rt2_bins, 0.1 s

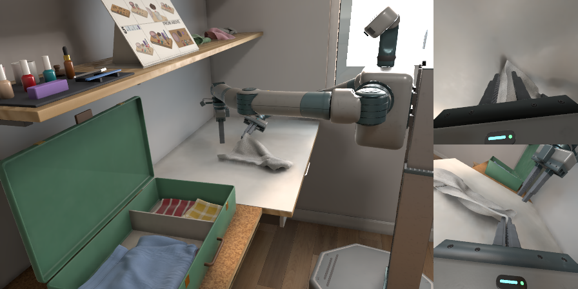R 720 -125 72, 8 95 -30, 92 4 38, 3. L 765 39 114, 0 0 -100, 49 -87 0, 34. Base. Camera -30 1424 738, 48 -79 -38, -87 -49 -7

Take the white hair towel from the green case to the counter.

0 128 128 128 128 128 128 254 130 128 125 128 129 117 187 128 128 128
